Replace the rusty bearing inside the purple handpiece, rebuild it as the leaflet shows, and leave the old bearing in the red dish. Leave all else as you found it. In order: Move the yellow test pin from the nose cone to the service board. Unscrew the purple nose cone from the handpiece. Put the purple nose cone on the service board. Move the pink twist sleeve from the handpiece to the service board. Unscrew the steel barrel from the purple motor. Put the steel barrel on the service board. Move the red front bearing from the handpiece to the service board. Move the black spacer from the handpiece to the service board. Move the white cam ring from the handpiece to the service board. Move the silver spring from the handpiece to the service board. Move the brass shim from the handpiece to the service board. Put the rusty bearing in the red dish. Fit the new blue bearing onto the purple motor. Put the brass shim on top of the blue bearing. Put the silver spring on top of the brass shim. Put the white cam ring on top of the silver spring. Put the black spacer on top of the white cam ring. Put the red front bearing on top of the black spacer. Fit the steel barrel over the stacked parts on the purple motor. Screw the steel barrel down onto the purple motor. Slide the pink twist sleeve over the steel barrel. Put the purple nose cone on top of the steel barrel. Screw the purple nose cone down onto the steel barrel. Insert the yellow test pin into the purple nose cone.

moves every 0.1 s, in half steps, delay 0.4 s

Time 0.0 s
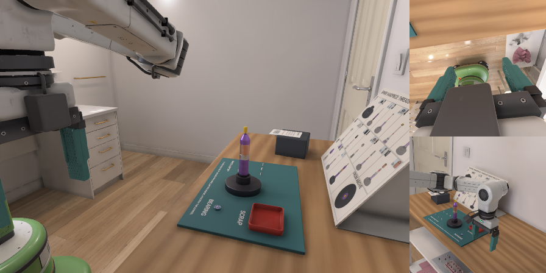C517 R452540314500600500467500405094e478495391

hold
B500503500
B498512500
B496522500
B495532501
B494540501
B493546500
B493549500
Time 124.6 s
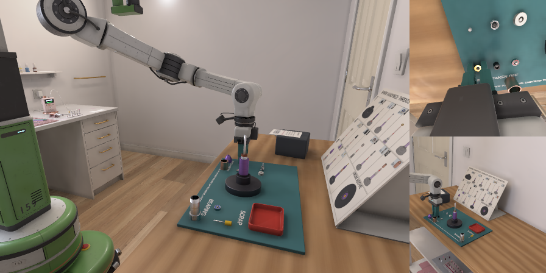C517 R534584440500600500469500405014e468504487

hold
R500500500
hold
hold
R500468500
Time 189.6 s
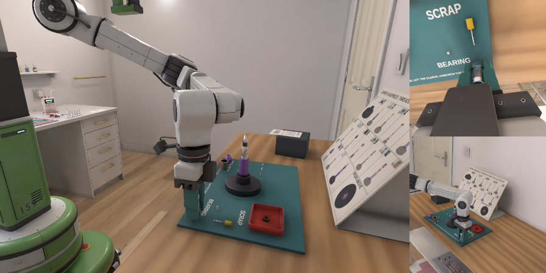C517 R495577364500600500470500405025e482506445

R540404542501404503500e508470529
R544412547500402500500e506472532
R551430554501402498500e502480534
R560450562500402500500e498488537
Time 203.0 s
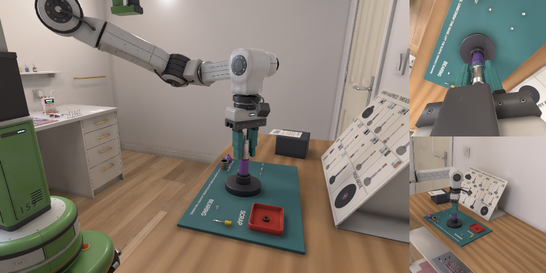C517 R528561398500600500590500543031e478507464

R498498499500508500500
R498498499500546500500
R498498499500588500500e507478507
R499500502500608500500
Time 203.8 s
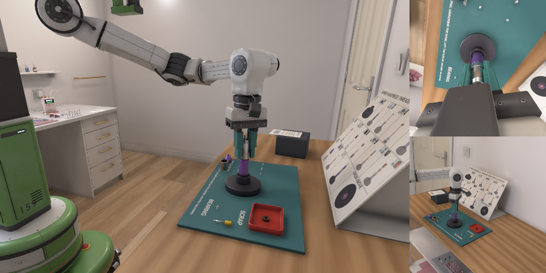C517 R528561398500600500600500502025e479503465

R500500500501612498500e508480503
R500500500501614498500
R500500500500614500500
R500500500500614500500e506482502
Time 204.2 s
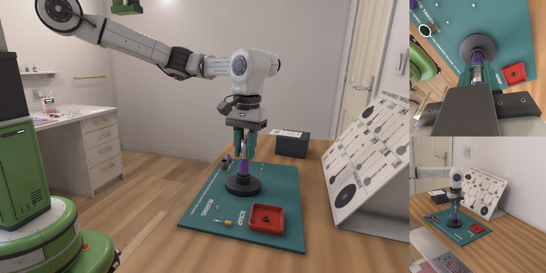C517 R528561398500600500569500428025e481499466

R500500500500614500500
R500500500500612500500
R500500500501612498500e506482502
R500500500501614498500
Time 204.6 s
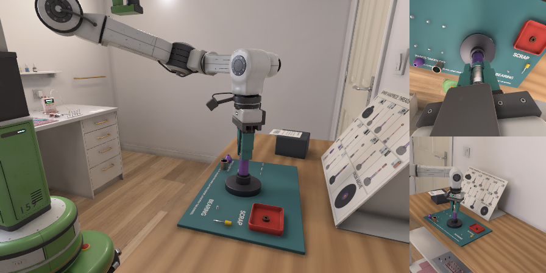C517 R528561398500600500493500400025e482495466

R500500500500614500500
R500500500500612500500e504484500
R500500500501612498500
R500500500501614498500
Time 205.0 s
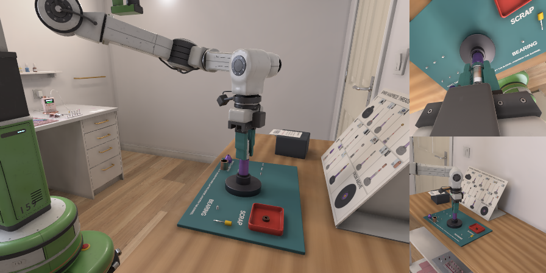C517 R528561398500600500422500437025e483492467

R500500500500614500500e503488499
R500500500500614500500
R500500500500614500500
R498500499500614500500e503488499
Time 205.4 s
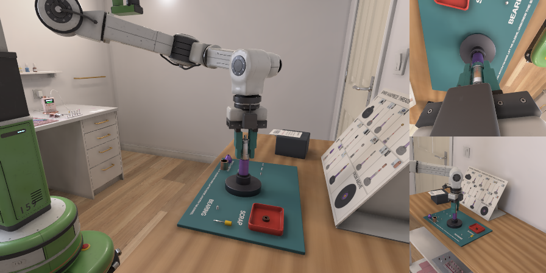C517 R528561398500600500401500515025e484489467

R498500499500612500500
R498500499500612500500
R500500500500614500500e502490501
R500500500500614500500
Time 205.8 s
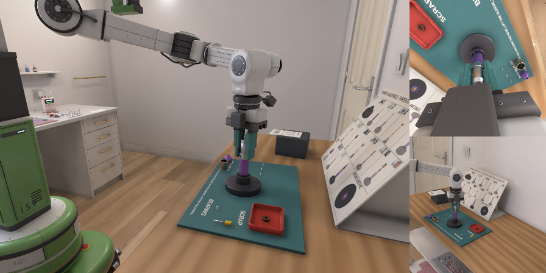C517 R528561398500600500444500583025e485487466

R500500500500606500500
R498500499500568500500
hold
hold
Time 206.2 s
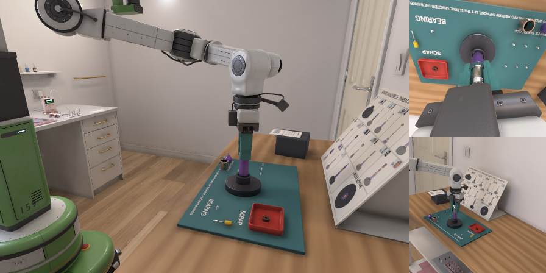C517 R527561398500600500523500597025e485485466

hold
R498500499500500500510
R498500499500500500506
hold
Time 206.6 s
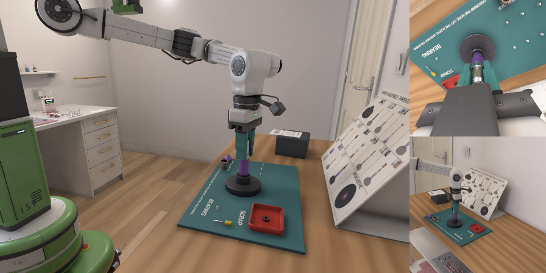C517 R527561398500600500560500580025e485485466

hold
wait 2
R502498501500474500500e501492503
R502498501500430500500
R500498500500400500500
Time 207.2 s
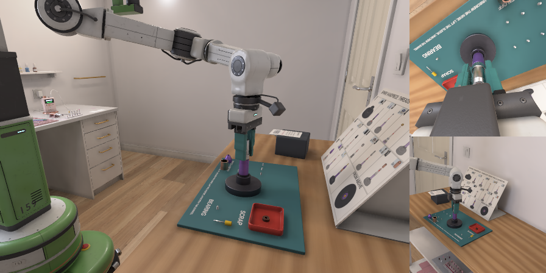C517 R527561397500600500560500580031e485485466

R497500501500388500500e497510501
R499500502500386500500
R500500500500386500500e497508501
R500500500500388500500
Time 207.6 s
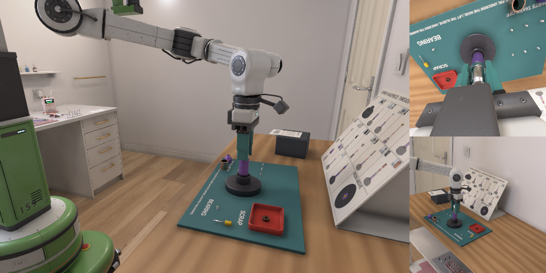C517 R527561397500600500522500598031e485485466

R500498500500388500500e498504503
R500500500500386500500
R500498500500386500500
R498500499500388500500e496510502
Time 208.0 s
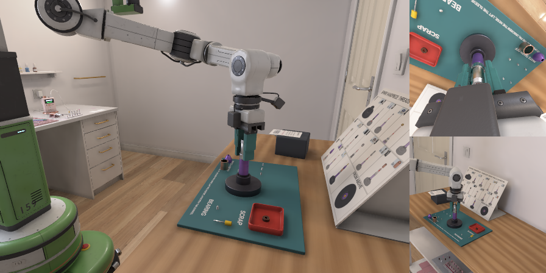C517 R527561398500600500443500582031e484487467

R500500500500388500500
R500500500500386500500
R500500500500386500500e497512498
R500498500500386500500
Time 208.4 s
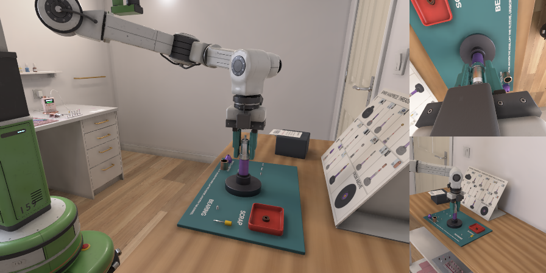C517 R527561398500600500401500513031e484489467

R498498499500386500500
R497500501500388500500e497516498
R500500500500388500500
R500500500500386500500e497512498
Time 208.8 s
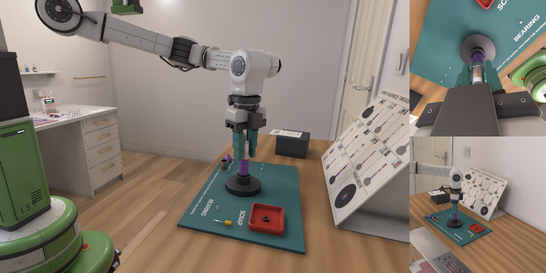C517 R528561398500600500423500436031e483492467

R500500500500386500500
R500498500500388500500
R500500500500388500500e494518498
R500500500500386500500
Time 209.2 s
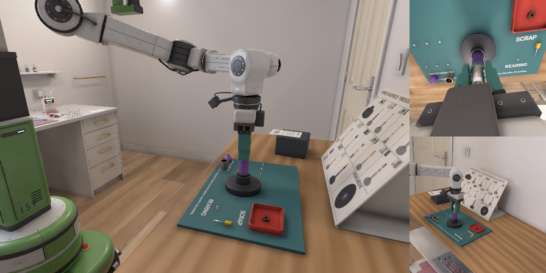C517 R527561398500600500495500400031e482496466

R500498500500386500500e494516498
R498500499500388500500
R500498500498388499500
R498500499498386499500e491522496
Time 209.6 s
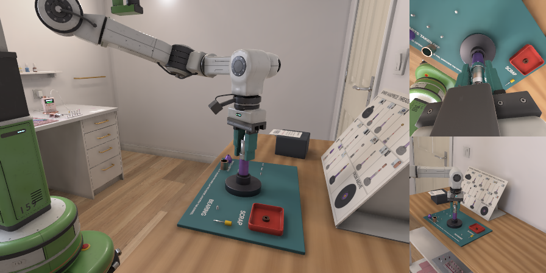C517 R527561398500600500577500437031e481500466

R499500502500386500500
R498500499500412500500
R500500500500456500500
hold
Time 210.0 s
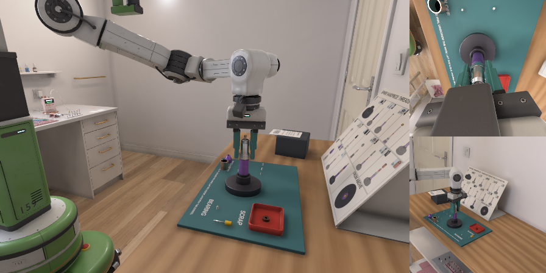C517 R527561398500600500600500504031e479504465

hold
hold
R500498500500500500469
hold
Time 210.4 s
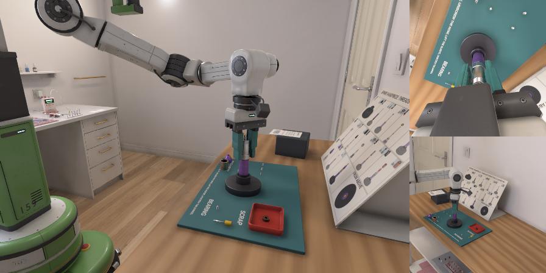C517 R527561398500600500590500543031e478507464

hold
hold
hold
hold
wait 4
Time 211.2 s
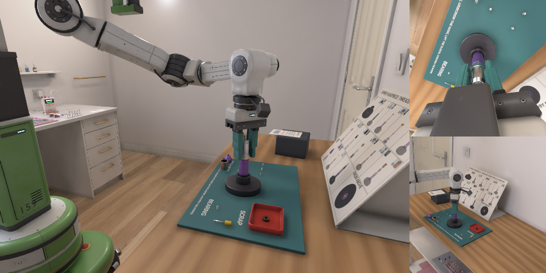C517 R528561398500600500590500543026e478507464

R498500499500524500500e505488503
R498500499500568500500
R499500502500602500500
R499500502500612500500e510476506
R499500502500612500500
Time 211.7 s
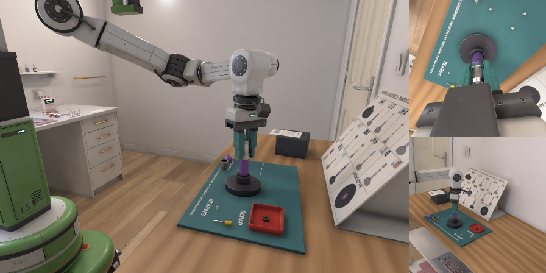C517 R528561398500600500593500537025e478506464

R499500502501612498500
R499500502501614498500e507480504
R499500502500614500500
R499500502500614500500
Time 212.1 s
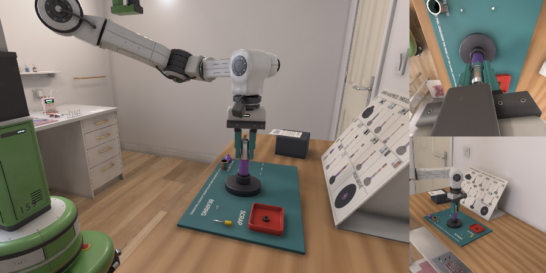C517 R528561398500600500592500462025e480501466

R499500502500612500500e508480503
R499500502500612500500
R499500502501614498500
R500500500501614498500e506480502
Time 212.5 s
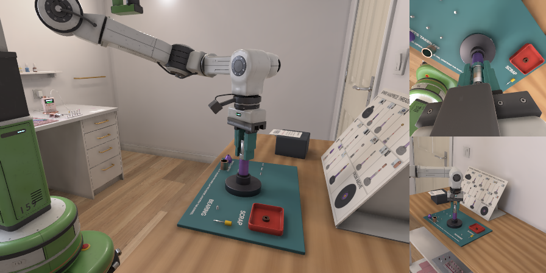C517 R528561398500600500534500406025e481498466

R500500500502612501500
R500500500502612501500
R500500500500614500500e504486500
R500500500501614498500
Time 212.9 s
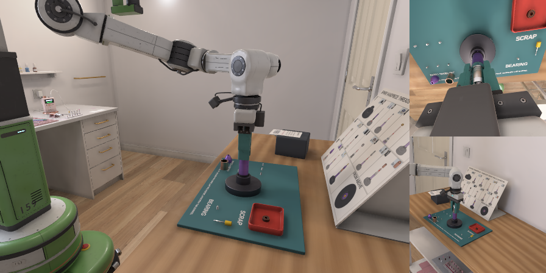C517 R528561398500600500454500411025e483494467

R500500500501614498500
R500500500500614500500e504488498
R500500500500612500500
R500500500500612500500e503488499
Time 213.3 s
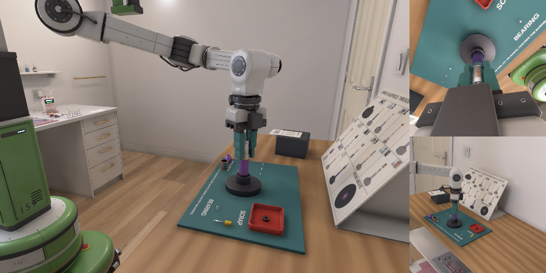C517 R528561398500600500403500474025e484491467

R500500500500614500500
R500500500500614500500e503484502
R500500500500612500500
R500500500500612500500
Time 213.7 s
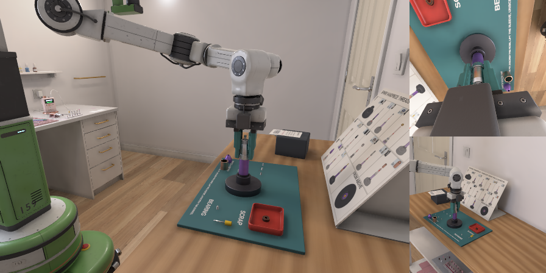C517 R528561398500600500415500553025e484488467

R500500500500614500500e501494498
R500500500500614500500
R498500499500614500500e503488499
R498500499500588500500
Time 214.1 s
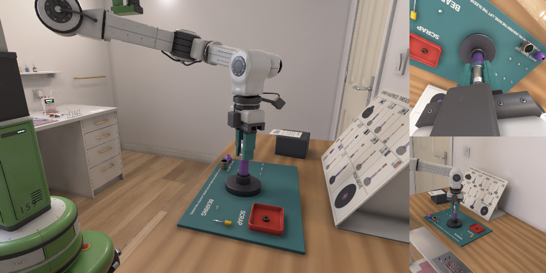C517 R528561398500600500482500598025e485486466

R498500499500544500500
hold
hold
R500500500500500500510
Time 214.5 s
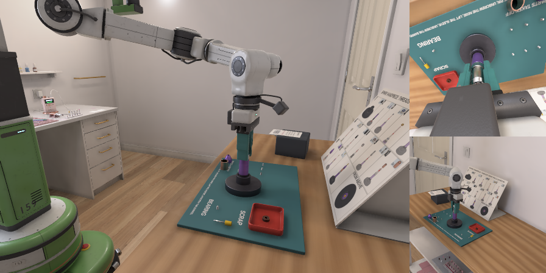C517 R528561398500600500555500583025e485484466

R500500500500500500506
hold
hold
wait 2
R500500500500492500500
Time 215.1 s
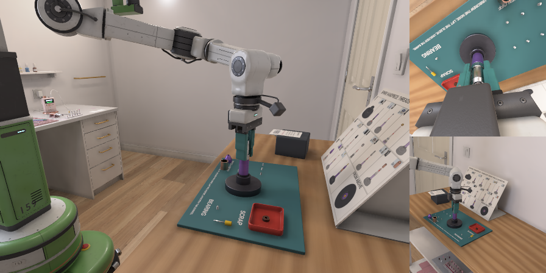C517 R528561398500600500559500580026e485484466

R500500500500456500500
R500498500500416500500e498502503
R499498502500394500500
R500498500500390500500
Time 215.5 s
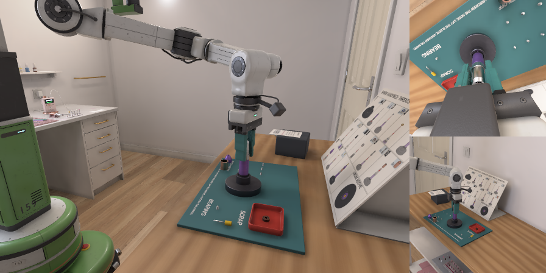C517 R528561397500600500555500584031e485484466

R500500500500390500500e497508501
R500500500501388498500
R500498500501388498500
R498500499500390500500e497510501
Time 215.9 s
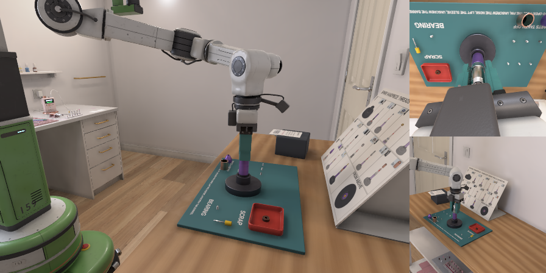C517 R527561398500600500492500600031e485486466

R500500500500390500500
R500498500500390500500e498504503
R500498500500390500500
R499498502500396500500
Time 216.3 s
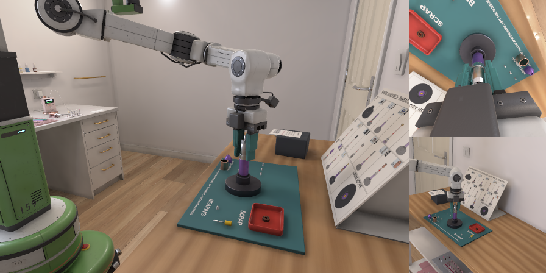C517 R527561398500600500422500563031e484488466

R500500500500434500500
R500500500500476500500
R500500500500496500500
hold
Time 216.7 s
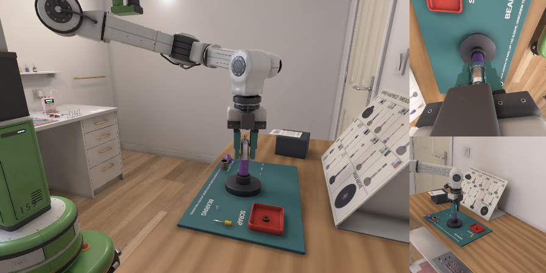C517 R528561398500600500401500489031e484490467

hold
R500498500500500500470
hold
hold
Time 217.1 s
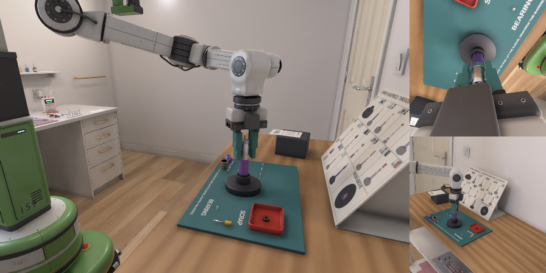C517 R528561398500600500402500478031e483491467

hold
hold
hold
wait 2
R500500500500550500500e503490499
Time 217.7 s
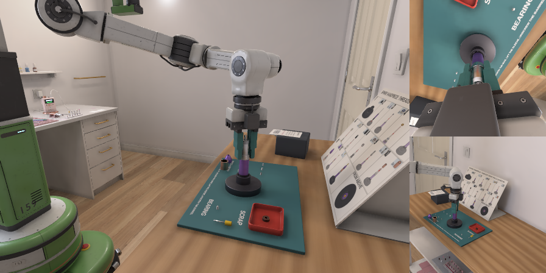C517 R528561398500600500402500478025e483491467

R500502500500600500500
R500502500500620500500e504488498
R500502500500620500500
R500502500500620500500e504488498
R498502499500618500500
R498502499500600500500
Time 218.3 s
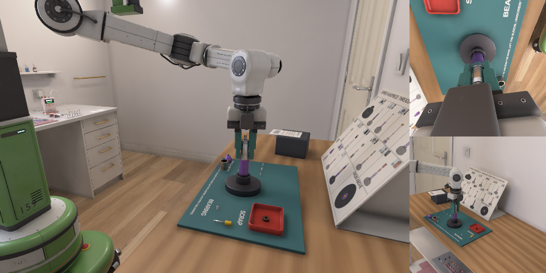C517 R528561398500600500406500534025e484489467

R500502500500580500500e503492499
R500502500500566500500
R500502500500558500500
R498502499500550500500
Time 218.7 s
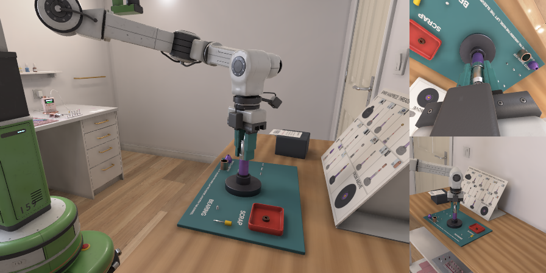C517 R528561398500600500461500592025e485487466

R498502499500542500500
R498502499500528500500
hold
hold
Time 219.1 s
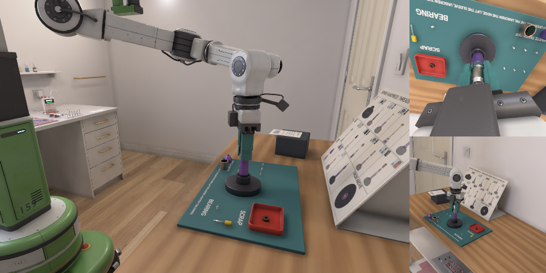C517 R528561398500600500502500600025e485486466

R498502499500502500512
hold
hold
hold
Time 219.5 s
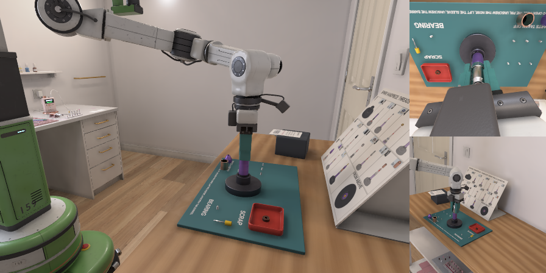C517 R528561398500600500513500599025e485486466

hold
hold
hold
hold
R500468500500462500500e501482506
